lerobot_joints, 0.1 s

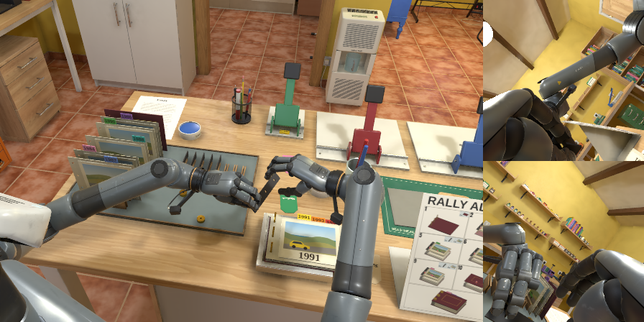R joints 51 36 -12 72 119 -80 -58, 643 -84 221, -2 70 -72, 5 72 70, 36, tips 17 21 123, 26 73 124, 6 73 124, -13 40 66. L joints 36 40 -30 107 111 -34 -65, 582 -50 177, 36 -73 -58, 6 64 -77, 0, tips 17 -40 123, 24 -53 124, 6 -53 124, -14 -43 56. Torso joints 555. Base. Camera 12 -329 870, 66 37 -65, 50 -86 3
{"right_j1.pos": 51.0, "right_j2.pos": 36.0, "right_j3.pos": -12.4, "right_j4.pos": 72.1, "right_j5.pos": 118.6, "right_j6.pos": -79.7, "right_j7.pos": -57.8, "right_grip.pos": 37, "right_thumb_x.pos": 16.6, "right_thumb_y.pos": 20.6, "right_thumb_z.pos": 123.2, "right_index_x.pos": 25.9, "right_index_y.pos": 72.8, "right_index_z.pos": 124.2, "right_middle_x.pos": 5.6, "right_middle_y.pos": 72.8, "right_middle_z.pos": 124.1, "right_ring_x.pos": -13.1, "right_ring_y.pos": 40.4, "right_ring_z.pos": 66.4, "left_j1.pos": 35.9, "left_j2.pos": 40.2, "left_j3.pos": -30.4, "left_j4.pos": 107.2, "left_j5.pos": 110.9, "left_j6.pos": -34.0, "left_j7.pos": -65.1, "left_grip.pos": 0, "left_thumb_x.pos": 16.9, "left_thumb_y.pos": -39.8, "left_thumb_z.pos": 122.9, "left_index_x.pos": 24.1, "left_index_y.pos": -53.3, "left_index_z.pos": 124.3, "left_middle_x.pos": 5.6, "left_middle_y.pos": -52.6, "left_middle_z.pos": 124.0, "left_ring_x.pos": -13.5, "left_ring_y.pos": -42.6, "left_ring_z.pos": 56.1, "t1.pos": 554.8, "forward.pos": 0.0, "left.pos": 0.0, "turn_left.pos": 0.0}

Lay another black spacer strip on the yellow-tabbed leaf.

{"right_j1.pos": 52.2, "right_j2.pos": 34.4, "right_j3.pos": -12.3, "right_j4.pos": 70.3, "right_j5.pos": 118.5, "right_j6.pos": -80.8, "right_j7.pos": -61.3, "right_grip.pos": 37, "right_thumb_x.pos": 16.7, "right_thumb_y.pos": 20.5, "right_thumb_z.pos": 123.2, "right_index_x.pos": 25.9, "right_index_y.pos": 72.8, "right_index_z.pos": 124.1, "right_middle_x.pos": 5.6, "right_middle_y.pos": 72.8, "right_middle_z.pos": 124.0, "right_ring_x.pos": -13.3, "right_ring_y.pos": 40.4, "right_ring_z.pos": 66.0, "left_j1.pos": 35.8, "left_j2.pos": 39.6, "left_j3.pos": -30.3, "left_j4.pos": 106.9, "left_j5.pos": 111.1, "left_j6.pos": -34.1, "left_j7.pos": -65.7, "left_grip.pos": 0, "left_thumb_x.pos": 22.2, "left_thumb_y.pos": -69.9, "left_thumb_z.pos": 107.9, "left_index_x.pos": 23.1, "left_index_y.pos": -37.0, "left_index_z.pos": 116.5, "left_middle_x.pos": 5.6, "left_middle_y.pos": -37.5, "left_middle_z.pos": 115.3, "left_ring_x.pos": -13.4, "left_ring_y.pos": -42.6, "left_ring_z.pos": 56.0, "t1.pos": 554.8, "forward.pos": -0.1, "left.pos": 0.0, "turn_left.pos": 0.0}
